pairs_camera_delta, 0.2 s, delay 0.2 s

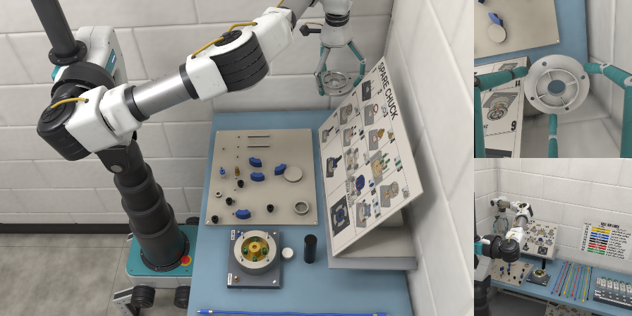R 275 -217 1261, 12 64 76, 68 -61 40, 103, tips 0 -51 199, 53 31 200, -53 31 199. Base. Camera 1073, -9 -64 -76

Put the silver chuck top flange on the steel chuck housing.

position x=-55 y=+27 z=-89 rotation rx=-0.6 ry=-4.1 rz=-4.0 grip=-15 thumb thumb_x=+0 thumb_y=+18 thumb_z=-2 index index_x=-26 index_y=-15 index_z=-2 middle middle_x=+26 middle_y=-17 middle_z=-2 | base forward=+0 left=+0 turn_left=+0.0
